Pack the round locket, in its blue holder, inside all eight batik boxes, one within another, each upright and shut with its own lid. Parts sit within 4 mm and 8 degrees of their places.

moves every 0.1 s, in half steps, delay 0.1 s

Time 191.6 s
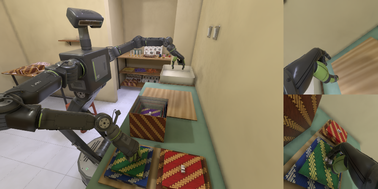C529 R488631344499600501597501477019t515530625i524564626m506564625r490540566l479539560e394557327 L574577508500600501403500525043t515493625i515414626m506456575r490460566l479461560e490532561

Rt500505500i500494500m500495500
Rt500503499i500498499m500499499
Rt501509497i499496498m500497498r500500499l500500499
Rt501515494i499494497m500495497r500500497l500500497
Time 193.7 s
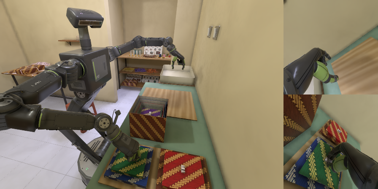C529 R488631344500600501597501477009t515535624i523559625m506560625r491540559l480538554e394557327 L574577508500600501403500525043t515493625i515414626m506456575r490460566l479461560e490532561

R498472501
R500450504
R503428512
R508412524
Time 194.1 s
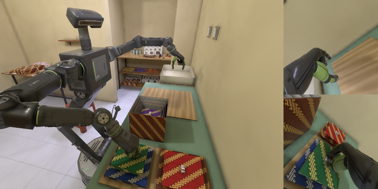C529 R488623344500600501597501477009t515535624i523560626m506560625r491540559l480538554e393556327 L574577508500600501403500525043t515493625i515414626m506456575r490460566l479461560e490532560

R511404536499500498500
R515400543
R515402543
R517414546498500501500
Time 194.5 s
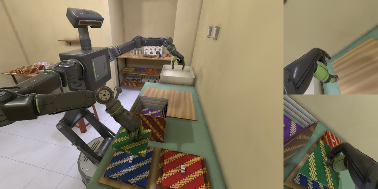C529 R491602352501600500597499477009t515535624i523560626m506560625r491540559l480538554e394554327 L574577508500600501403500525043t515493625i515414626m506456575r490460566l479461560e490532561

R519428552497500499500
R524444568e569484501 Le502502499
R530458585497500499500
R535464594496500498500
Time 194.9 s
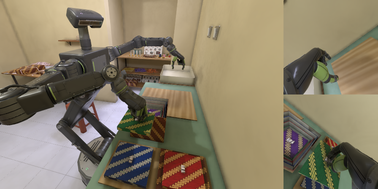C529 R496588365501600499597499477009t515535624i523560626m506560625r491540559l480538554e406551327 L574577508500600501403500525043t515493625i515414626m506456575r490460566l479461560e490533560

R536466595498502497500
R535466596498502497500
R533466595496500498500
R533474590
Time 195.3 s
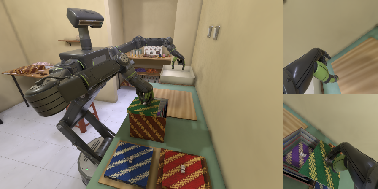C529 R504581386503600496597497476009t515535624i523560626m506560625r491540559l480538554e429547331 L575577508500600501403500525043t515493625i515414626m506456575r490460566l479461560e490533561

R529488583499500498500e584476551
R523516571498500497500e566490546
R518544555e552512538
R509564532e532534520
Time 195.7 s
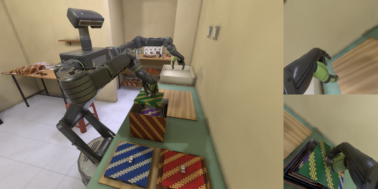C529 R511582403504600494597495476009t515535624i523560626m506560625r491540559l480538554e448543342 L575577509500600500403500525043t515493625i515414626m506456575r490460566l479461560e490533561

R500570512
R497562499
R497544499
R497524499
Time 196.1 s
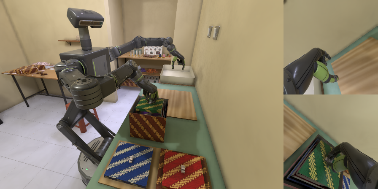C529 R512596406504600495597495476009t515535624i523560626m506560625r491540559l480538554e452551344 L575577508500600500403500525043t515493625i515414626m506456575r490460566l479461560e490533561

R497510499
hold
hold
R497498499500502500500
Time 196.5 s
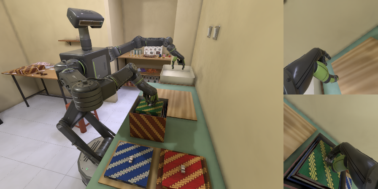C529 R512599406504600495597495476009t515535624i523560626m506560625r491540559l480538554e452553344 L575577509500600500403500525043t515493625i515414626m506456575r490460566l479461560e490533561

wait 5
R496498498
hold
hold
hold
R496500498501498497500
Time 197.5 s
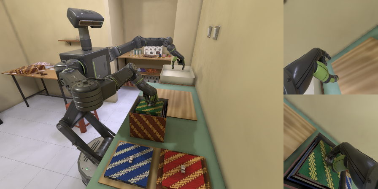C529 R512599406504600495597495475009t515535624i523560626m506560625r491540559l480538554e452553344 L575577509500600500403500525043t515493625i515414626m506456575r490460566l479461560e490533561

R496502498502496496500
R496504498502496496500
R498506497
R497508499502498499500
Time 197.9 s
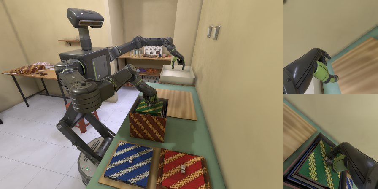C529 R512600406506600496597493478009t515535624i523560626m506560625r491540559l480538554e451553343 L575577509500600500403500525043t515493625i515414626m506456575r490460566l479461560e490533561

R497506499
R497506499
R497506499
R496506500
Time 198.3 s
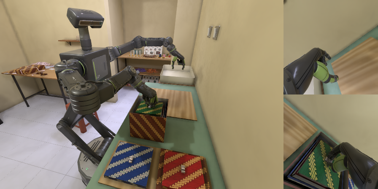C529 R512602406507600496597493478009t515535624i523560626m506560625r491540559l480538554e450555343 L575577509500600500403500525043t515493625i515414626m506456575r490460566l479461560e490533561

R496506500
R496506500
R497506502
R497506502
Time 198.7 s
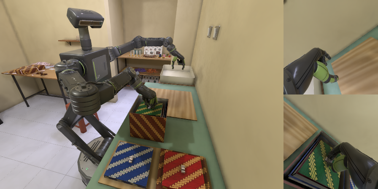C529 R511603406507600496597493478009t515535624i523560626m506560625r491540559l480538554e450556343 L575577509500600500403500525043t515493625i515414626m506456575r490460566l479461560e490533561

R497508499500502500500
R498508497
R500506496
R501504494
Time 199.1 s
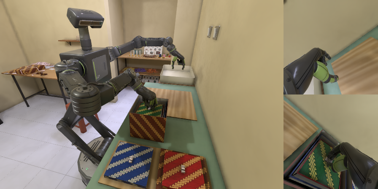C529 R511606406506600496597493477009t515535624i523560626m506560625r491540559l480538554e451557343 L575577509500600500403500525043t515493625i515414626m506456575r490460566l479461560e490533561

R500504496
R498506497503500501500
R499506498
R499506498503500501500
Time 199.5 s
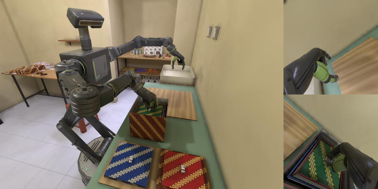C529 R512607406506600497597494477009t515535624i523560626m506560625r491540559l480538554e450558343 L575577509500600500403500525043t515493625i515414626m506456575r490460566l479461560e490533561

R497506499
R498506497504500502500
R498506497504500502500
R498508497504500502500
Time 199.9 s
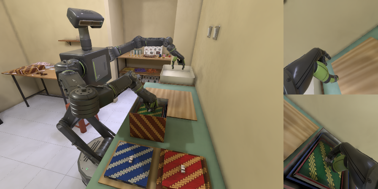C529 R512608405505600499597495477009t515536624i523560626m506560625r491540559l480538554e449558342 L574577509500600500403500525043t515493625i515414626m506456575r490460566l479461560e490533561

R501506497507500503500m500494498l500499500
R499502498
hold
hold
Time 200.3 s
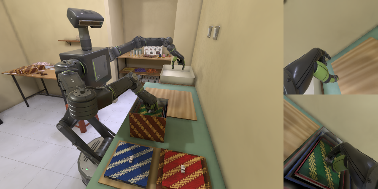C529 R512610405503600503597498477009t515536624i523560626m506560625r491540559l479537554e448559342 L575577508500600500403500525043t515493625i515414626m506456575r490460566l479461560e490533561

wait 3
Rt501507498i499496499m500497499
Rt499500500i500499500m500499500
R499494498t500498500i500502500m500502500
R499492498t500496500i500504500m500504500
R499484498t500497500i500505500m500505500
R497474499t500497500m500503500
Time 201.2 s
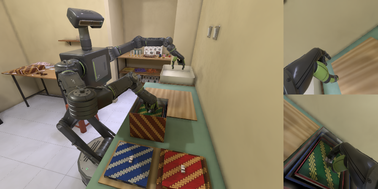C529 R512609405503600502597498477014t515533624i523562626m506562625r491541558l479537554e448559342 L575577509500600500403500525043t515493625i515414626m506456575r490460566l479461560e490533561

R497454499t500498500i500501500r500500503l500500501
R499436498t500498500r500500504l500501504
R500420496
R503416489
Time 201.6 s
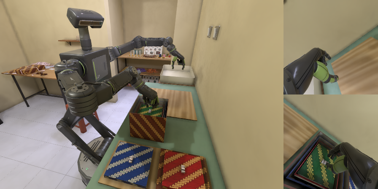C529 R512600405503600502597497477020t515530624i523565626m506565625r491540561l479537556e448554341 L575577509500600500403500525043t515493625i515414626m506456575r490460566l479461560e490533561

R510428470r500500502
R519448451501500502500l500501501
R527476434r500500502
R530504424r499500502l500501501
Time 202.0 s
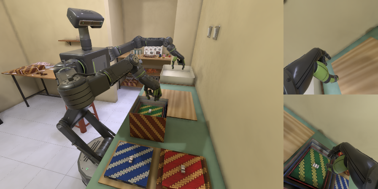C529 R515585399503600503597498477021t515529624i523565626m506565625r491540564l479538558e445547339 L575577509500600500403500525043t515493625i515414626m506456575r490460566l479461560e490533561

R532522419498500501500
R534532415r500500501
R536536414
R534536415500500500500
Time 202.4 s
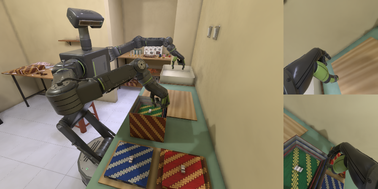C529 R522589381501600502597499477021t515529624i523565626m506565625r490540566l478539560e439550335 L575577508500600500403500525043t515493625i515414626m506456575r490460566l479461560e490533561

R532538416
R532544416498500501500
R533546420e497512499
R534546422
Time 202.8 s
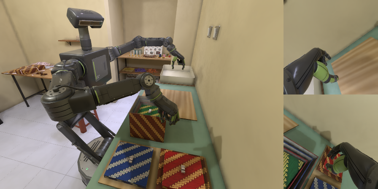C529 R530598362500600502597500478021t515529624i523565626m506565625r490540566l479539560e436554334 L574577508500600500403500525043t515493625i515414626m506456575r490460566l479461560e490533561

R533548420
R531550422
R532548423
R531546426498500501500
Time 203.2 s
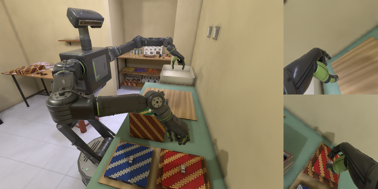C529 R537609345500600502597500478021t515529624i523565626m506565625r490540566l479539560e438558335 L575577508500600501403500525043t515493625i515414626m506456575r490460566l479461560e490533561

R525548442
R518550461499500498500
R509546480
R502536492
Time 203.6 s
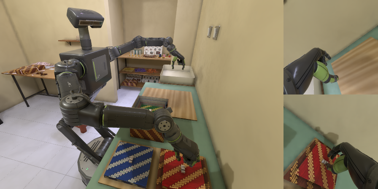C529 R543621331499600501597501478021t515529624i523565626m506565625r490540566l479539560e444563339 L575577508500600501403500525043t515493625i515414626m506456575r490460566l479461560e490533561

R499520498
R497508502
hold
R498500501
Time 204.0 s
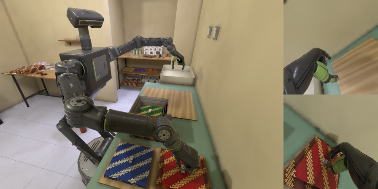C529 R544626330500600501597501478021t515529624i523565626m506565625r490540566l479539560e444566340 L574577508500600500403500525043t515493625i515414626m506456575r490460566l479461560e490533561

hold
hold
hold
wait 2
R498496504
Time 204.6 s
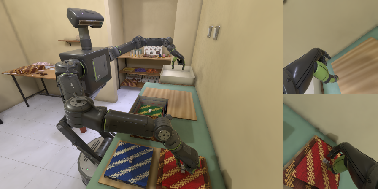C529 R544627330500600501597500478021t515529624i523565626m506565625r490540566l479539560e445566340 L574577508500600501403500525043t515493625i515414626m506456575r490460566l479461560e490533561

hold
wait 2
R497500499
R497504499
R498506501
